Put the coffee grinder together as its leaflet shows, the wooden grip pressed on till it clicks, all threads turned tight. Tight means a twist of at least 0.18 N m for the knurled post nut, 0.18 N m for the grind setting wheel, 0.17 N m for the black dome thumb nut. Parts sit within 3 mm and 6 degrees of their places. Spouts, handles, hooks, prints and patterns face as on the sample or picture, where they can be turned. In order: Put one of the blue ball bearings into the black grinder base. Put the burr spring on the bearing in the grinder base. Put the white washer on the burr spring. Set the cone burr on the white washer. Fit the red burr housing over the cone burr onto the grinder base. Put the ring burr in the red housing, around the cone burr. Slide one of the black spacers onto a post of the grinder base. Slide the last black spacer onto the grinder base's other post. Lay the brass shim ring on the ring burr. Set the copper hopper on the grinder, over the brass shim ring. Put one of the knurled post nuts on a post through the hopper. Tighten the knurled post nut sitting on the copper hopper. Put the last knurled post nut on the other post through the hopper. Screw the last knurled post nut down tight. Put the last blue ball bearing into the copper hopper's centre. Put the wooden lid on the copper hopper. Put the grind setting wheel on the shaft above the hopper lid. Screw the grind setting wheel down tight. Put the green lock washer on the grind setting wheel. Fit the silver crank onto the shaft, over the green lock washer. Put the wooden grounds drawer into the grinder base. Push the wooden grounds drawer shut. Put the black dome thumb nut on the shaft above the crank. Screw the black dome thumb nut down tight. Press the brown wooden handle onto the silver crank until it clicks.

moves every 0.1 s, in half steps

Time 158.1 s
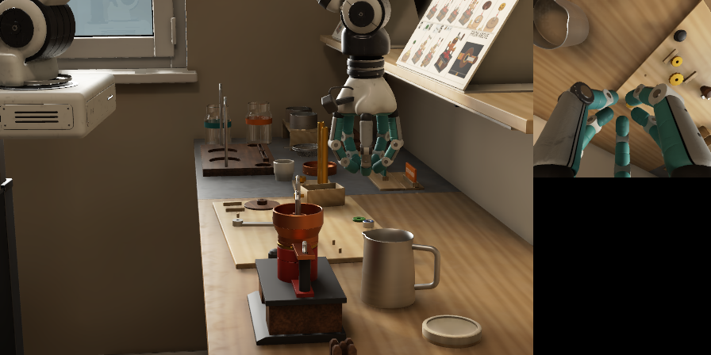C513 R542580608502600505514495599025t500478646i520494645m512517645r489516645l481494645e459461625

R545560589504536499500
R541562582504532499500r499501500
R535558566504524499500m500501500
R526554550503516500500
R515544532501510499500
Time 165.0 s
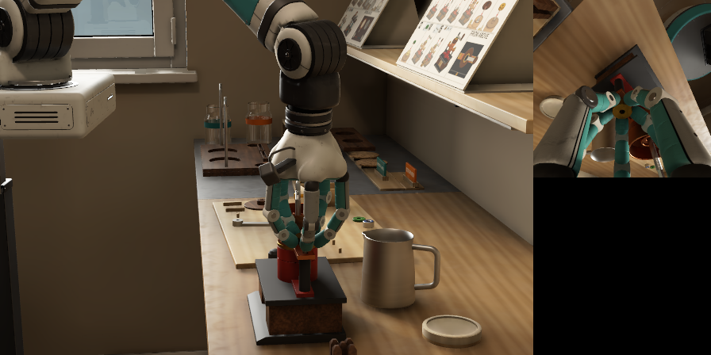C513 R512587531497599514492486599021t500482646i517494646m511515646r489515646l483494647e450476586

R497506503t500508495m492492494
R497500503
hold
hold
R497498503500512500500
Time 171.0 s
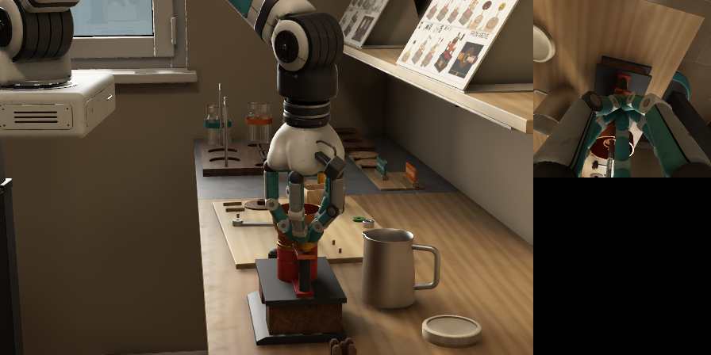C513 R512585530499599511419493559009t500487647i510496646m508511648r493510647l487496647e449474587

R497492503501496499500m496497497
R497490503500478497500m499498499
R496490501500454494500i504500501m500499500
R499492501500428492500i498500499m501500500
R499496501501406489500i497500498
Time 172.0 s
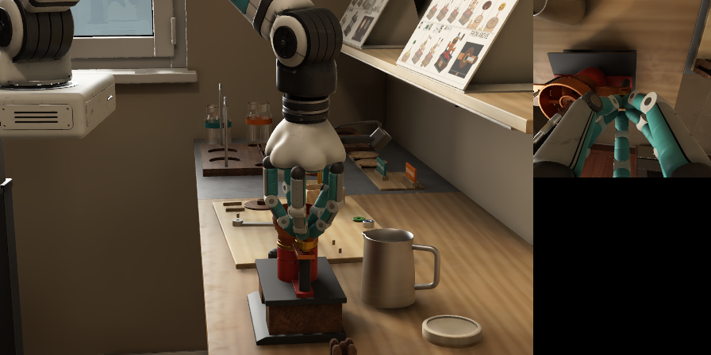C513 R512583530499599512431508428009t500488647i513496647m508510647r493510647l487496647e449474587

R499498501502396487500
R499498501502396487500
R499498501501396489500
R497498503499396487500
R497498503501394486500
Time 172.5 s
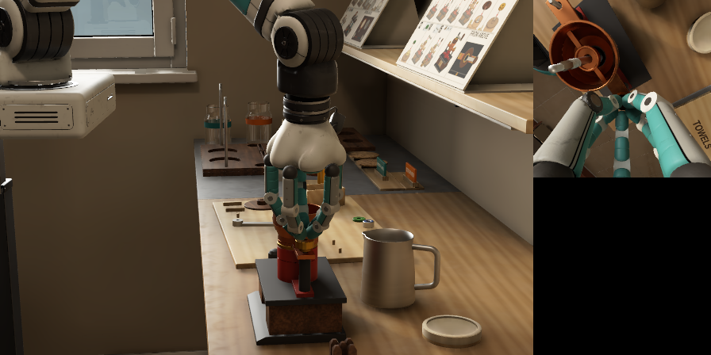C513 R512583530499599512524512404009t500488647i513496647m508510647r493510647l487496647e449474587

R497498503502394487500
R499498501501396489500
R500498503501396489500
R498498504502396487500
R497498503501396486500
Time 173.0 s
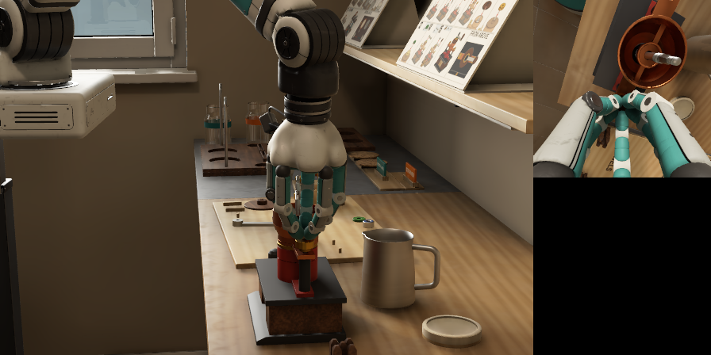C513 R512583531499599513595505468009t500488647i513496647m508510647r493510647l487496647e449474587

R497498500501396486500
R499498501499396487500
R499498501501396489500
R497498503501394489500
R497498503501394486500
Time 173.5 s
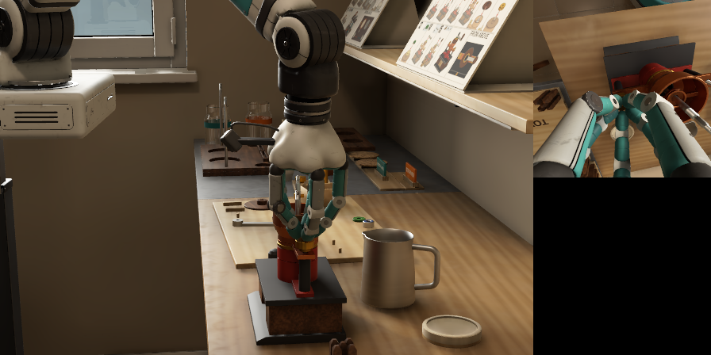C513 R512584530498599512578494563009t500488647i513496647m508510647r493510647l487496647e449474587

R497498503501396486500
R499498501499396487500
R499498501499396487500
R500498503501400489500
R497498503502418490500
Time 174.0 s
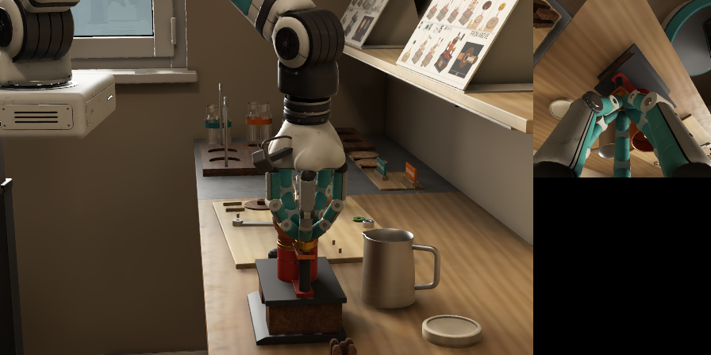C513 R512584530498599512492488599009t500488647i513496647m508510647r493510647l487496647e449474587

R497498503500440492500
R497506503499468496500
R499512501500494500500
R499510501500522503500
R497508503500546506500
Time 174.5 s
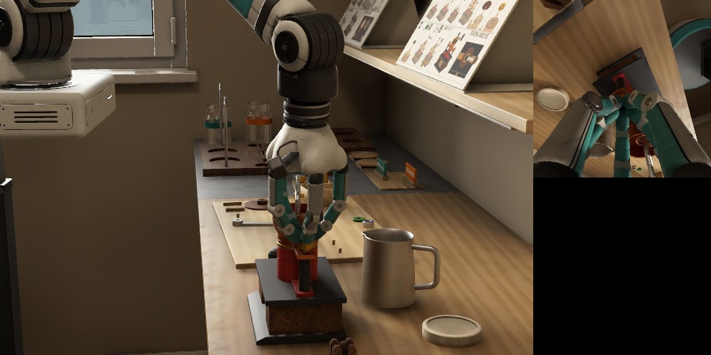C513 R512585530499599512483488598009t500488647i513496647m508510647r493510647l488497646e449475587

R497506503500574508500
R497508503499596511500
R497506503501606513500i497501499m499500500l501498501
R497506503501606513500i496501498
R496508504499606514500l501497501
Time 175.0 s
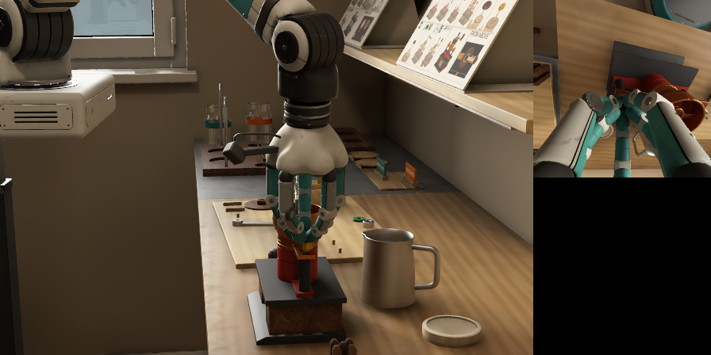C513 R512585530499599512567492574009t500488647i514495648m508510647r493511647l489498646e449475587

R496508504499608514500i495502497l500497501
R496508504501608513500i495502497
R494506505501606513500i498501500
R494506505502606514500i499500500l499497502
R496506504502608514500i499500500l498496502
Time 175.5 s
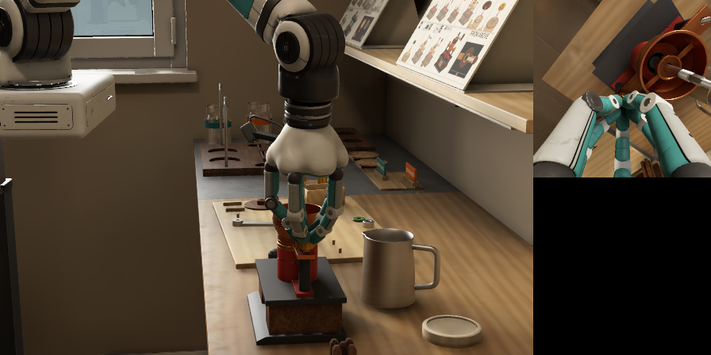C513 R512585530499599512598503483010t500488647i512496647m507510647r493511647l490498646e449475587

R496506504501608513500i500500499l498495502
R494506505501606513500
R494506505501606513500l497494503
R496506504501608513500l496494503
R496506504501608513500
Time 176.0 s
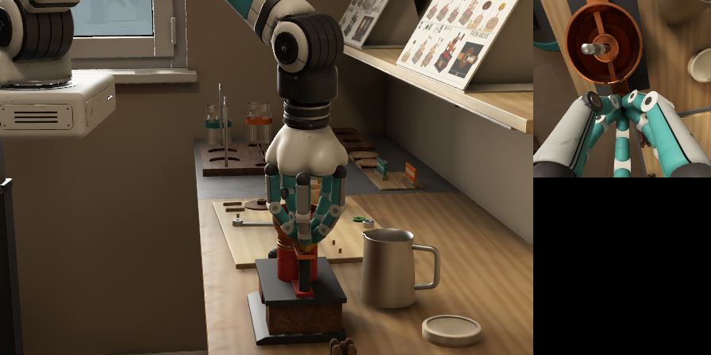C513 R512585530499599512538511408010t500488647i512496647m508510647r493511647l491498646e449475587

R496506504501606513500l495494503
R495506507501606513500l495493503
R497506505501608513500
R497506505501608513500i499501500l495495503
R497506505501606513500r501498499
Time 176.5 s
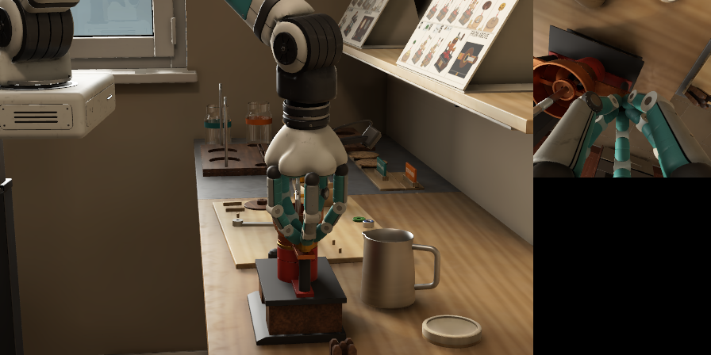C513 R512585530500599512443510419010t500487647i512495646m507510647r492512648l488495647e449475587

R497506505499606514500
R497506505499608514500i499501501r501496499
R495506507501608513500i500502501m499499499r501495498
R495506507501606513500m500499499l498498501
R497508505501606513500r502494497l501502499
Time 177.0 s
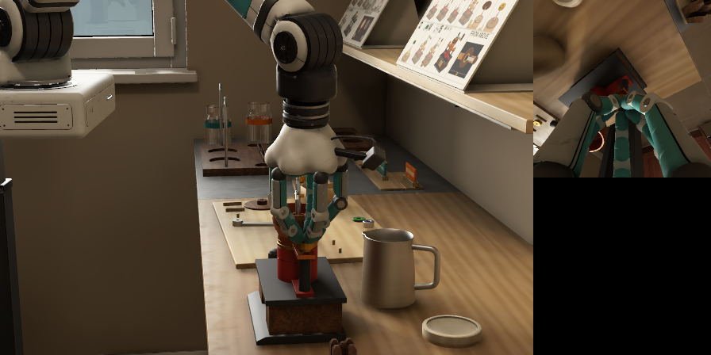C513 R512585530500599511400499504009t500487647i511496647m508511647r492509647l485492649e449474587

R497508505501604513500l503504498
R497506505499586511500i500501500r501501500
R497506505500562508500m498499500r500502501l503503498
R497506505501534504500l504503498
Rl504503498
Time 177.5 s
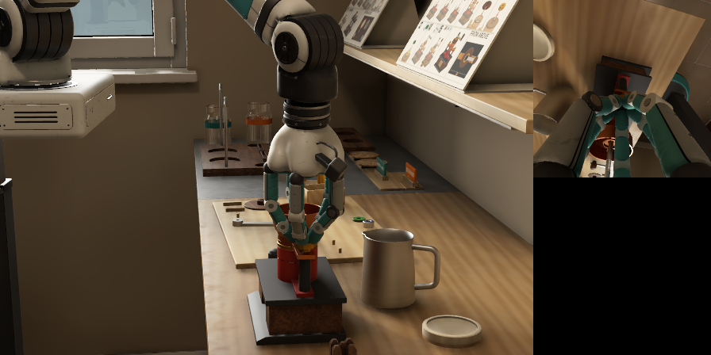C513 R512585530499599511419492558009t500487647i512496647m509511647r493509647l486494648e449475587

Rm497498499l505503497
Ri499501499l505504497
R497504505m496497499
R497496505m496497498l506504497
R497490505500498500500m496496498
R497488503500480497500m496496497
R497488503500454494500m499499499l501500500
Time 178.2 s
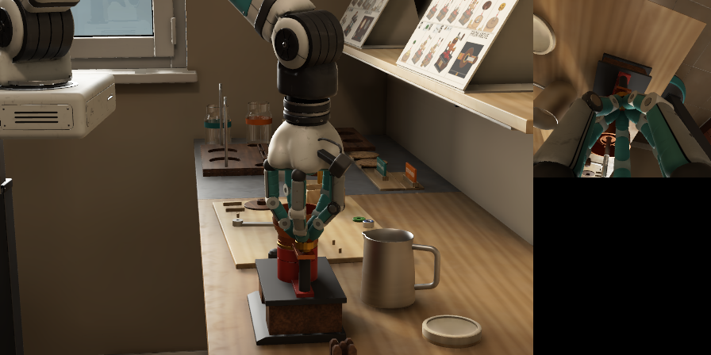C513 R512584530499599512413493548008t500488647i512496647m507509647r493510647l489497646e449474587

R499492501500428492500i499500500l500499500
R499496501501406489500m501500500
R499498501502398487500
R497498503502396487500
R497498503501396486500
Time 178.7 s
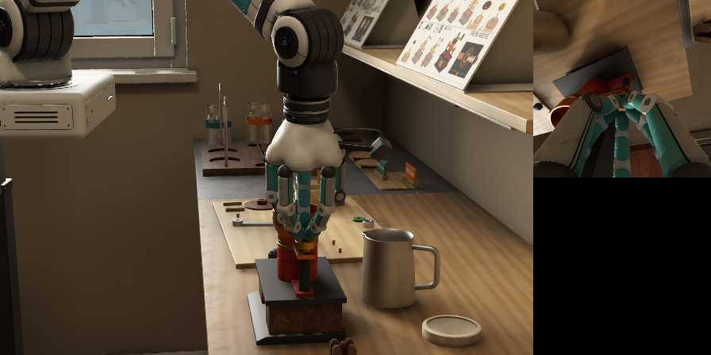C513 R512583531499599512408504461009t500487647i512496647m508510647r493510647l488496647e449474587

R499498501501396486500
R499498501499396487500
R499498501501396489500
R499498501502394487500
R499500501502394487500
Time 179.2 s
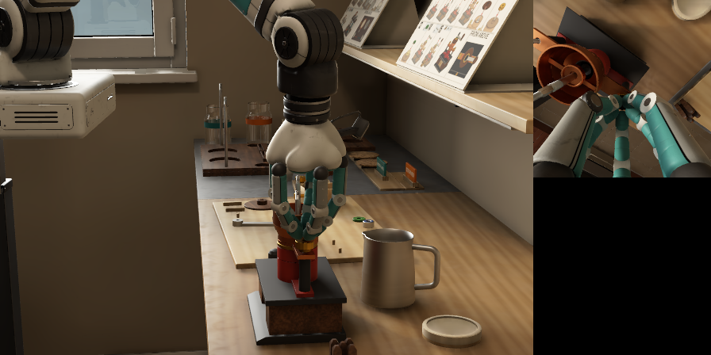C513 R512583530499599513484512402009t500487647i512496647m508510647r493510647l488496647e449474587

R497498503501396486500
R497498503501396486500
R497498503501396489500
R499498501501396489500
R499498501501396486500
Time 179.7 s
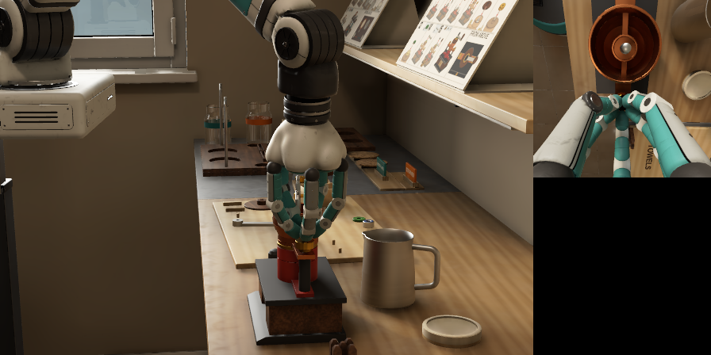C513 R512584530499599513575509434009t500487647i512496647m508510647r493510647l488496647e449474587

R497498503501396486500
R497498503501396489500
R499498501501396489500
R499498501499394487500
R499498501501394486500
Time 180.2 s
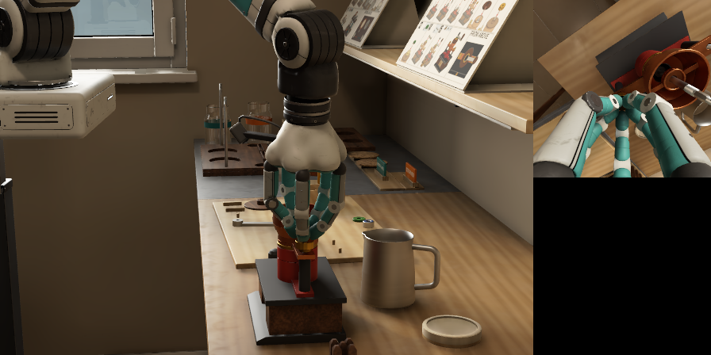C513 R512584530499599512596498528009t500487647i512496647m508510647r493510647l488496647e449474587

R498498504502396487500
R497498503501396489500
R499498501499396487500
R499498501501396486500
R497498503501396486500
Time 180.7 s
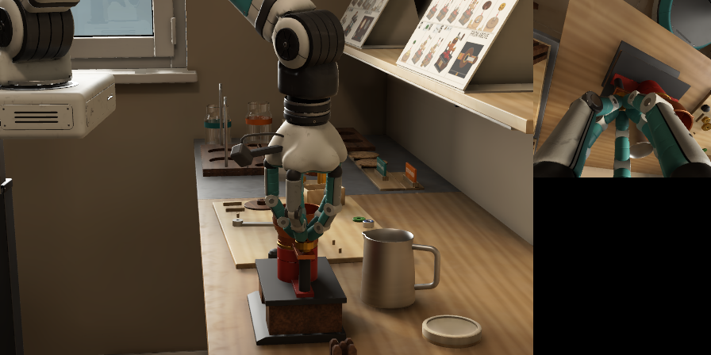C513 R512584530499599512529489595009t500487647i512496647m508510647r493510647l488496647e449474587

R497498503501400489500
R499498501499418490500
R499498501500440492500
R497506503500468497500
R499512501500494500500
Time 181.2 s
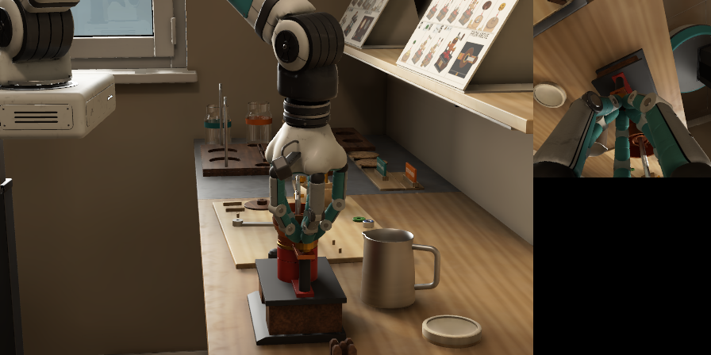C513 R512585530498599512472488595009t500487647i513496647m508510647r493510647l488496647e449474587

R499510501499522501500
R497508503500546506500
R497506503501574510500i498500499
R497506503499596511500
R497506503499604511500i497501498m499500499l500498501
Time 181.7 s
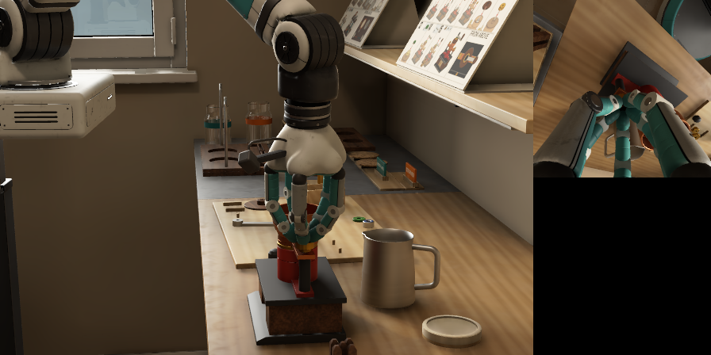C513 R512585530499599512533489594009t500488647i514495648m508510647r494511647l489497646e449475587

R497506503501606513500
R497506503499608514500i496502497
R497508503499608514500i496502497m499500500r499499499
R494508503501606513500i498501499r498499500l499498502
R494506503501606513500i499500500
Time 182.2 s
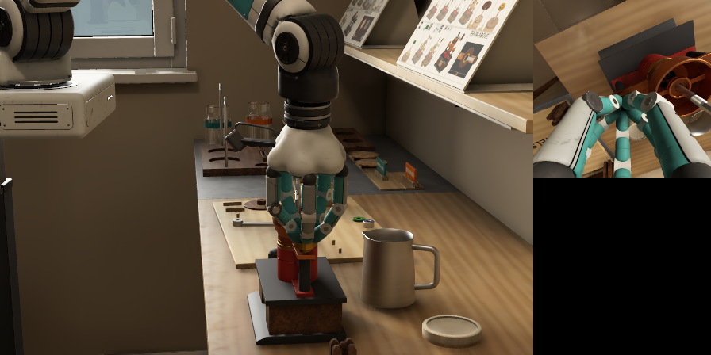C513 R512585530499599512597498523010t500488647i512496646m508511647r493511647l490498646e449475587

R496506504501608513500r500499500l498497502
R494506505501608513500i499500500l497496502
R494506505502608514500
R496506504502606514500l496495503
R496506504501606513500
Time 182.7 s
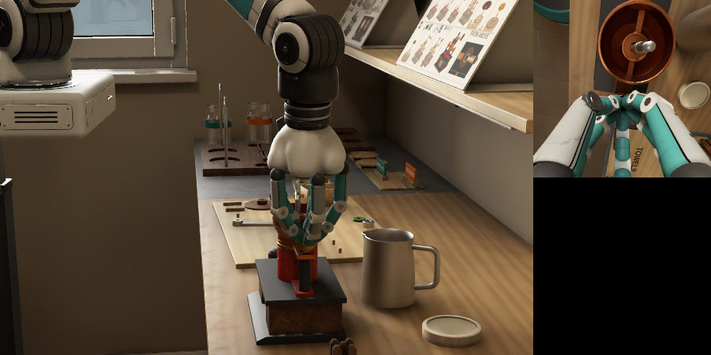C513 R512585530499599512571509431010t500488647i512496647m508511647r493512647l490498646e449475587

R494506505501608513500l495494503
R495506507501608513500
R497506505501606513500l495494503
R497506505499606514500l495494503
R496506504499608514500i500501500
